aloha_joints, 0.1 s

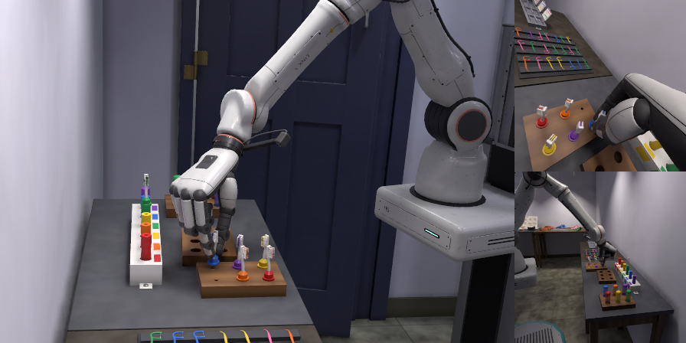R joints 12 26 113 64 36 -103, 650 13 66, -2 18 -98, 92 39 6, 0, tips 21 52 176, 23 74 178, 9 62 92, -14 58 82, -30 58 74. Torso joints 487. Base. Camera 1148 1167 588, -43 -86 -28, -90 44 6
[0.216, 0.462, 1.968, 1.110, 0.624, -1.806, 0.00, 0.021, 0.052, 0.176, 0.023, 0.074, 0.178, 0.009, 0.062, 0.092, -0.014, 0.058, 0.082, -0.030, 0.058, 0.074, 0.487, 0.000, 0.000, 0.000]

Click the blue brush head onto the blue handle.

[0.246, 0.409, 1.937, 0.958, 0.682, -1.688, 0.00, 0.022, 0.060, 0.173, 0.025, 0.066, 0.175, 0.009, 0.063, 0.089, -0.014, 0.059, 0.080, -0.030, 0.059, 0.073, 0.488, 0.000, 0.000, 0.000]
